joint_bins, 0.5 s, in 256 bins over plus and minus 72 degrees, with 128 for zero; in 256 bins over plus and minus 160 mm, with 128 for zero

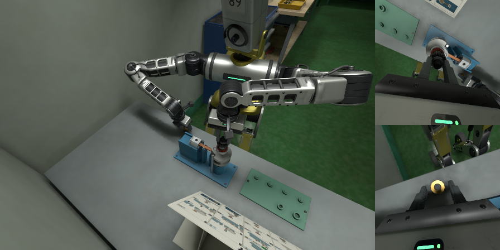R joints 81 70 -105 138 -90 78 -96, 208 -216 29, -33 10 -94, 30 95 0, 53. L joints 122 18 -103 98 -60 84 78, 388 22 243, 0 0 -100, 5 -100 0, 29. Torso joints 347. Base. Camera 786 74 764, -60 -29 -75, -38 92 -5

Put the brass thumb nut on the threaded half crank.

125 127 126 128 124 126 129 122 128 128 128 128 128 128 128 0 128 128 128 128
